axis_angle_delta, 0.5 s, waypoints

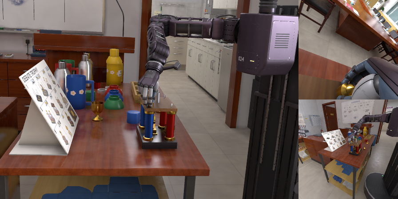R 489 -62 928, 0 -1 -100, 74 68 -1, 17, tips 13 24 104, 20 53 105, 5 54 105, -9 34 48, -18 35 43. Base. Camera 1051 1065 1245, -43 -87 -23, -90 43 5

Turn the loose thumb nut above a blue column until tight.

position: 0.2 0.0 0.0; rotation: 0.02 -0.02 -1.00 31.9; gripper: 2.0; thumb: 0.0 -0.2 0.0; index: 0.0 0.2 0.0; middle: 0.0 0.2 0.0; ring: 0.0 0.0 0.0; little: 0.0 0.0 0.0
base: 0.0 0.0 0.0
